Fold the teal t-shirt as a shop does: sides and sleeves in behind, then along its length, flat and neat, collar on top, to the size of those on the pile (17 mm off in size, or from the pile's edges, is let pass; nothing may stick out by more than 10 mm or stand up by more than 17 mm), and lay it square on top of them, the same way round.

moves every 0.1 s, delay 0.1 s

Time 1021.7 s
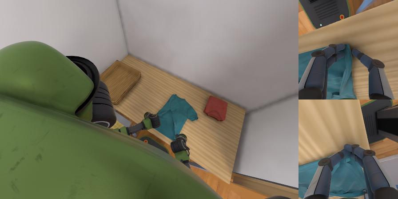C563 R558728270497600502423499436000t500495645i512499644m488506648e562648176 L501729311500600500444500583016t500517646i512484646m488484646e434652264

L502501497t500495500i500504500m500505500
L501500497t500495500i500504500m500505500
L501500497t500495500i500504501m500505500
Lt500495500i500504501m500505500
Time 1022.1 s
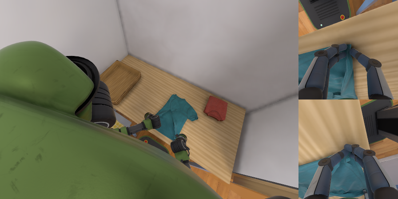C563 R558728270497600502423499436000t500495645i512499644m488506648e562648176 L502729310500600500444500583005t500511646i512489646m488489646e434652265

Lt500495500i500504500m500505500
L500501499t500494500i500505500m500505500
Lt500493500i500505500m500506500
Lt500497499i500506500m500507499
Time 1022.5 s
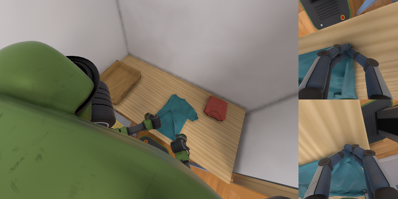C563 R558728270497600502423499436000t500495645i512499644m488506648e562648176 L502728309500600500444500583000t500507647i512492647m488493647e434652265

Li500507499m500503499
L500499499t500489495i500506497m500507497
L501496498t500480491i500512494m500513494
L503491497t500473485i500517490m500519490
